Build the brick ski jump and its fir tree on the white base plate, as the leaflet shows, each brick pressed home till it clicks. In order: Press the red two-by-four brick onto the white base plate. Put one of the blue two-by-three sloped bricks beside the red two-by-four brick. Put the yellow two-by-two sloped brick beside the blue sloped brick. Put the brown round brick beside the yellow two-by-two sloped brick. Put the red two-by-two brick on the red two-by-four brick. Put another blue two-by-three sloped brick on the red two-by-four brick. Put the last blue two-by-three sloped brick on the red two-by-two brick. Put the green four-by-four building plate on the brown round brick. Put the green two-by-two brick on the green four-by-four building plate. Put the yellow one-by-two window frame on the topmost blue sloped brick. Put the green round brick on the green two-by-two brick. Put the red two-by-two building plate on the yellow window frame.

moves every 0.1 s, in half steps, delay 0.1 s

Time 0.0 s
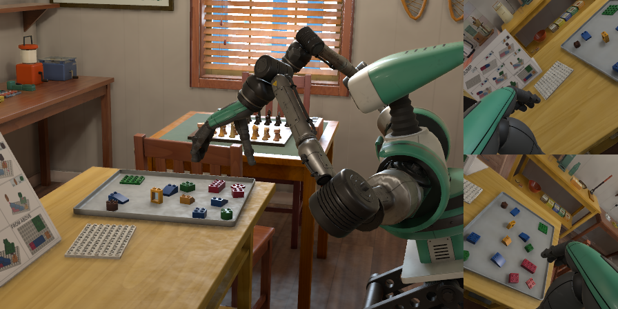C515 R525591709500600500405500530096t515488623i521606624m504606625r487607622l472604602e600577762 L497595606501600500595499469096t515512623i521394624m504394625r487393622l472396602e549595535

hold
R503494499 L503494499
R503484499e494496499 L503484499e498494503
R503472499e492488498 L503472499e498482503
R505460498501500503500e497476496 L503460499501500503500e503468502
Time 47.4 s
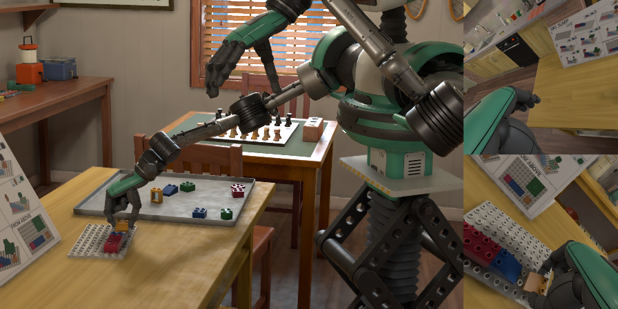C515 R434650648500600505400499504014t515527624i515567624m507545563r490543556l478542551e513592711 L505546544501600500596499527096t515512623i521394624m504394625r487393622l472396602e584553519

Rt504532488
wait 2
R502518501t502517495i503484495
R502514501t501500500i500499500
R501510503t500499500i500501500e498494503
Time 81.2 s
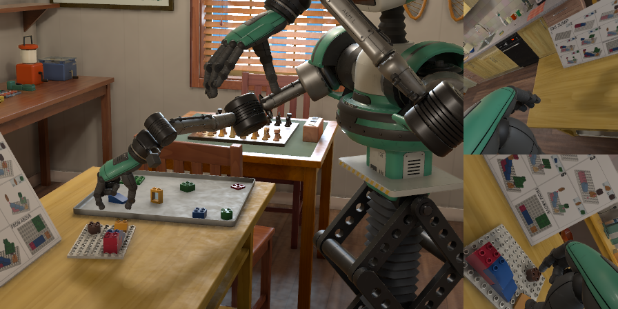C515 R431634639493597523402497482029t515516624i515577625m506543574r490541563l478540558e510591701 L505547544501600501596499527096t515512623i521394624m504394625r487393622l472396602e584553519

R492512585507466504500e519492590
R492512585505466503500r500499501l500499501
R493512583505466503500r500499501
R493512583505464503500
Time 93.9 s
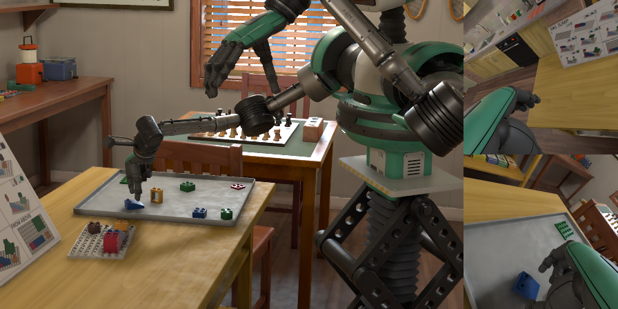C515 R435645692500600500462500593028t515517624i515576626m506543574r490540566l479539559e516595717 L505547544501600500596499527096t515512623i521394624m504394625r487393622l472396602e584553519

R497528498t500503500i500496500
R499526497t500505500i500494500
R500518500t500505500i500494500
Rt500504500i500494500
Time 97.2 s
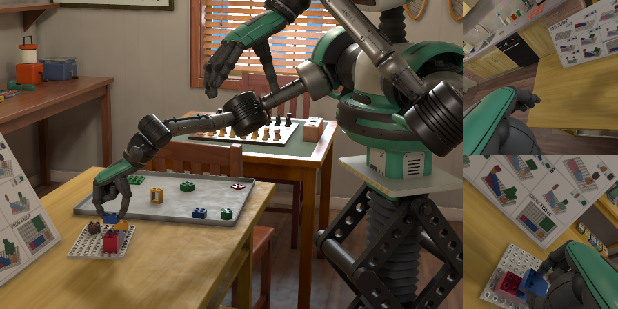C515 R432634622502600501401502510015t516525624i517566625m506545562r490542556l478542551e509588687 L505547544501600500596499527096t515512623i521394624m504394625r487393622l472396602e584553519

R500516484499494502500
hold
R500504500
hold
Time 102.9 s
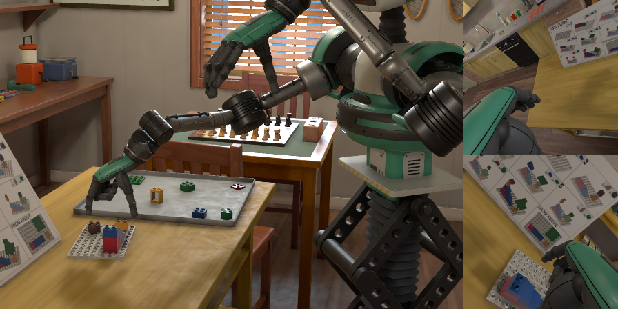C515 R432631622500600502400500501058t515497625i516595626m506544574r490540566l478539559e509587690 L505547544501600501596499527096t515512623i521394624m504394625r487393622l472396602e584553519

R498508590500502500500t500503500i500497500
R496510603500502500500t500504500
R496512607498502499500t500508501i500492501m500500499r500500499e514506590
R497510608498502499500t500501500i499500500m500500501r500500501
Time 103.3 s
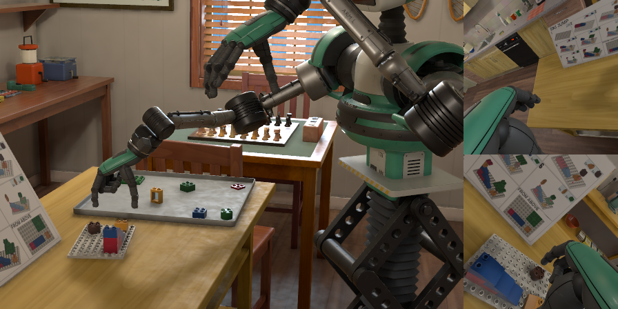C515 R431633640499600501400499503052t515500625i516592626m506544574r490540566l478539559e510590703 L504547544501600501596499527096t515512623i521394624m504394625r487393622l472396602e584553519

R497510608500504500500t500503500i500496500m500499500r501500500
R497510608t500512500i500489500m500500497r500501498l501500498
R496510607t500501500i500500499m499500500r499500500l501500500
R496510607500502500500t500495499i500507499m500500501r500500501l500500501
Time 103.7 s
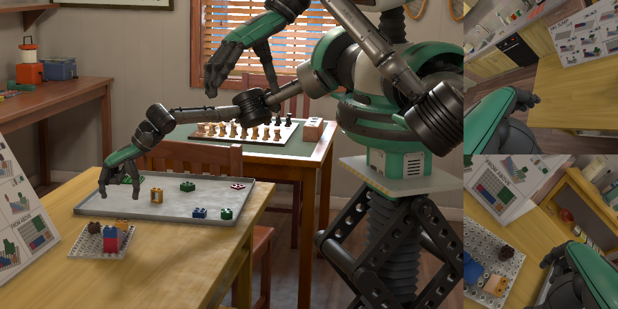C515 R430636666499600501400499505039t515509625i515583626m506544572r490541565l479539558e516590725 L505547544501600501596499527096t515512623i521394624m504394625r487393622l472396602e584553519

R497510608500504500500e529482567
R497510608
R497512608500502500500
R497512608498504499500
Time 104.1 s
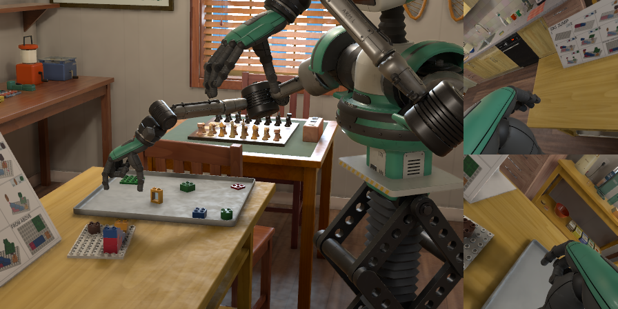C515 R429638686499600501400499506051t515502624i515592625m506543574r490540566l478539559e521587735 L504547544501600501596499527096t515512623i521394624m504394625r487393622l472396602e584553519

R496510607
R496510607500502500500
R497510608500502500500
R497510608500504500500
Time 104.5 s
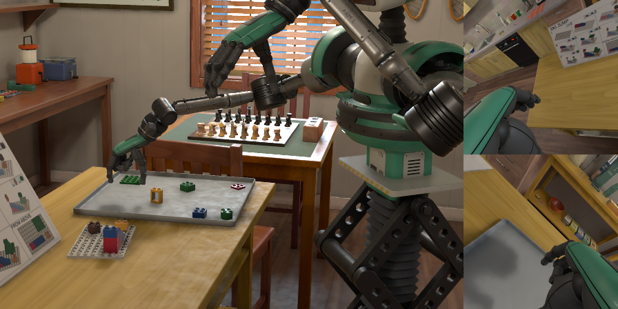C515 R428641711500600500400500509051t515502624i515592625m506543574r490540566l478539560e529582747 L504547544501600501596499527096t515512623i521394624m504394625r487393622l472396602e584553519

R498510606
R498510606500502500500
R497510608500502500500e512478520
R496510605500504500500
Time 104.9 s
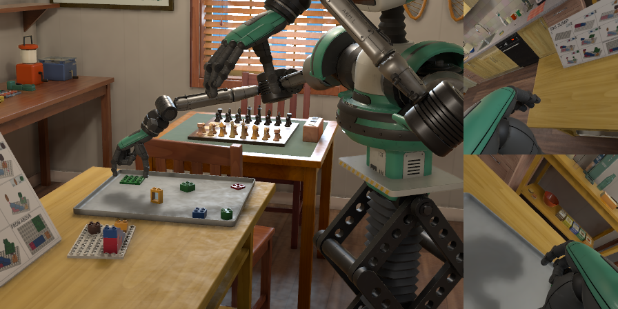C515 R428643731500600500401500510051t515502624i515592625m506543574r490540566l478539560e532579751 L505547544501600501596499527096t515512623i521394624m504394625r487393622l472396602e584553519

R498510595
R498510579
R500516550
R501518523
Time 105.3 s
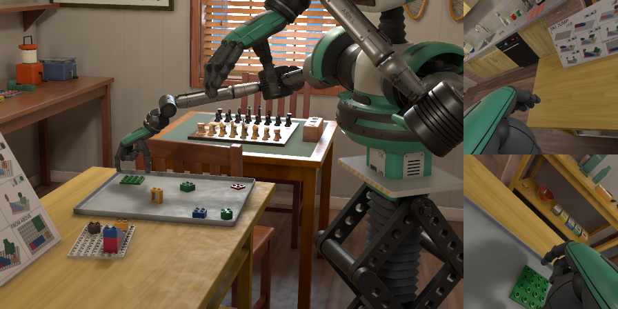C515 R427645750500600500401500512051t515502624i515592625m506543574r490540566l478539560e533577753 L505547544501600500596499527096t515512623i521394624m504394625r487393622l472396602e584554519

R501512507502502501500
hold
R500500500
hold
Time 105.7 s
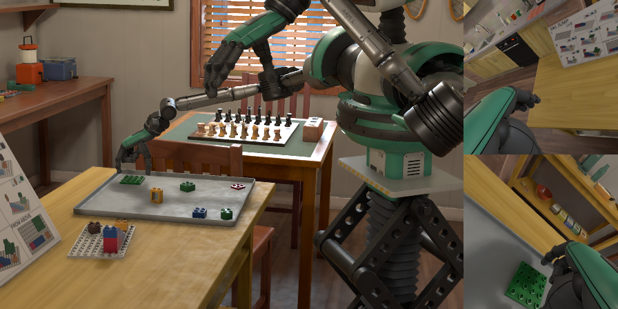C515 R427648752500600500401500513051t515502624i515592625m506543574r490540566l478539560e533578753 L505547544501600500596499527096t515512623i521394624m504394625r487393622l472396602e584554519

R500500500
R497510496500498500500
R497520494
R497524494
R498524499t500502500i500496497
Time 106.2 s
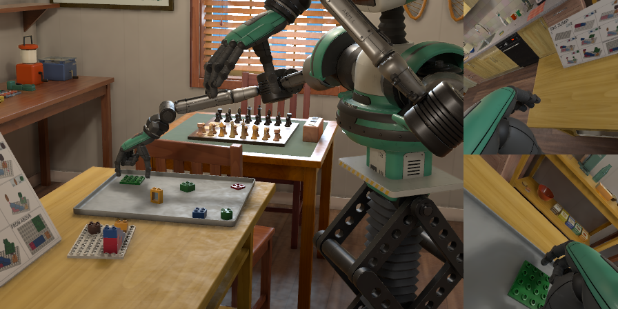C515 R426651751500600500401500512051t515502624i515592625m506543574r490540566l478539560e532580751 L504547544501600500596499527096t515512623i521394624m504394625r487393622l472396602e584554519

R500518500t500506494i500494493
R502512501t500507493i500495493
R502512501t500506493i500496492
R500510500t500505491i500496492
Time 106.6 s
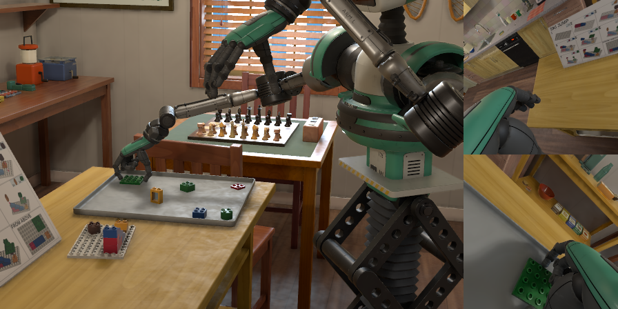C515 R426654751500600500401500512041t515508618i515585618m506543574r490540566l478539560e532581750 L505547544501600500596499527096t515512623i521394624m504394625r487393622l472396602e584554519

R500510500t500506491i500495492
R498508499t500504496i500499500
R500506500t500503503i500497503m500500499r500500499l501500499
R500508500t500503504i500495503m500500497r500500497l501500497
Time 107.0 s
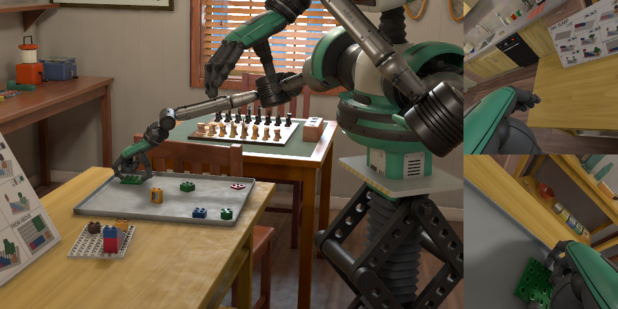C515 R426655751500600500401500512036t515512611i515582612m506543574r490540566l478539559e531582749 L505547544501600500596499527096t515512623i521394624m504394625r487393622l472396602e584554519

R500510500499500497500t500504502
Rm500500497r500500497l500500497
Rm500500497r500500497
Rm500500497l500500498
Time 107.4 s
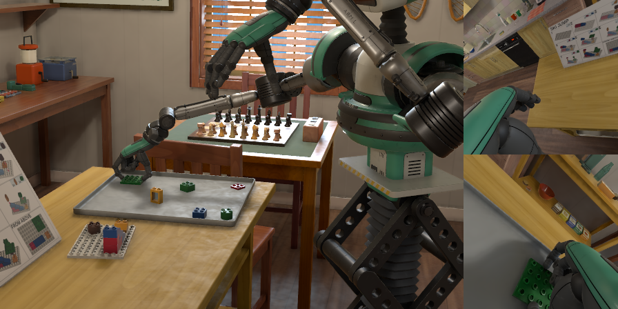C515 R426655751500600500401500512035t515512613i515581613m506543570r491540562l479539556e531582749 L505547544501600501596499527096t515512623i521394624m504394625r487393622l472396602e584554519

Rm500500497r499500497l500501498
hold
Rm500500497r500501498l500501498
R502504497
R500494488
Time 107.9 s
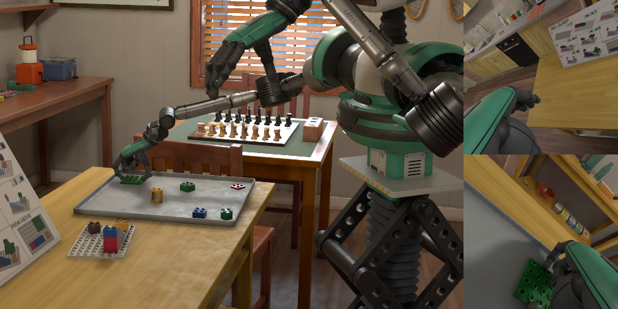C515 R426655751500600500401500512035t515512613i515581613m506543566r490541559l478540553e531582749 L505547544501600501596499527096t515512623i521394624m504394625r487393622l472396602e584554519

R497488464500498500500t501504499i501496498m500501499r500501499l500501499
R494482437t501504499i501496498
R493482414500498500500
R490486398500496500500
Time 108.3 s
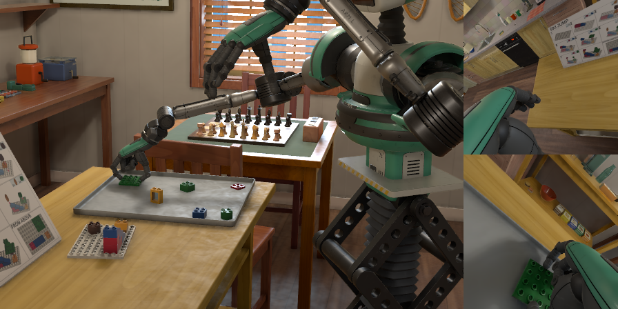C515 R425653744500600500401500511035t515512613i515581613m506544564r490542558l478541552e531582750 L504547544501600500596499527096t515512623i521394624m504394625r487393622l472396602e583554519

R488490393
R488490393500498500500
R490490394500496500500
R490488394e472510464
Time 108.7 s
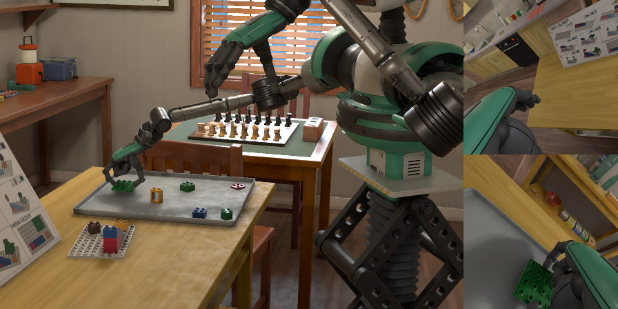C515 R424650722500600500400500509035t515512613i515581613m506544564r490542558l478541552e528585745 L505547544501600500596499527096t515512623i521394624m504394625r487393622l472396602e584554519

R490490394500498500500
R488488393500496500500
R490490394
R490488394500498500500
